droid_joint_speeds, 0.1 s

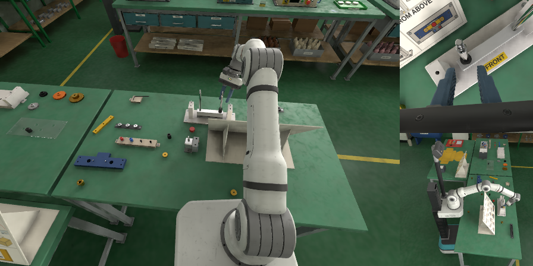R joints 6 59 60 14 84 28, 680 -4 138, -36 29 -89, 61 79 0, 29. Torso joints 591. Base. Head -2 53. Camera -3 147 764, 60 -2 -80, -4 -100 0

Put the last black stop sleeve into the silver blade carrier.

[-0.06, 0.08, -0.42, 0.11, 0.29, 0.36, 0.74, 0.000, 0.000, 0.000, 0.00, 0.00, 0.00]
